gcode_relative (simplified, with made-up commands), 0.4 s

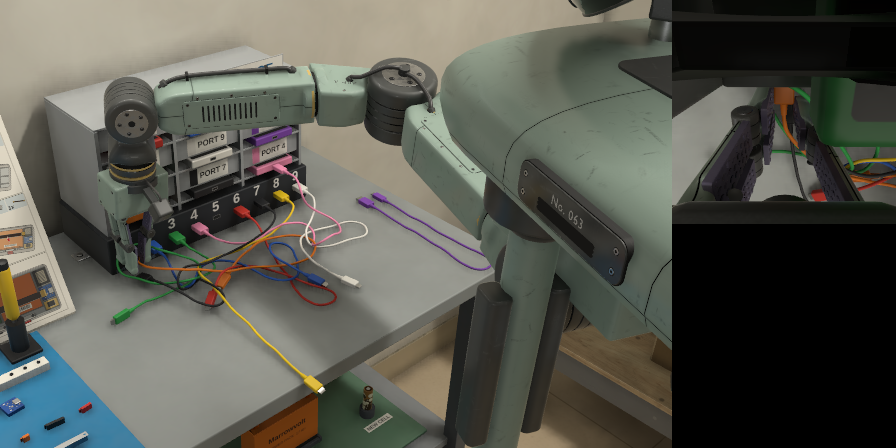R 679 414 48, 13 5 -99, 39 -92 0, 16. Base. Camera -392 491 737, 80 -29 -52, -33 -94 2

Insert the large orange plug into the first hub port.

G91 G1 X6.2 Y1.9 Z-1.0 A0.0 B0.0 C0.0 S0.3
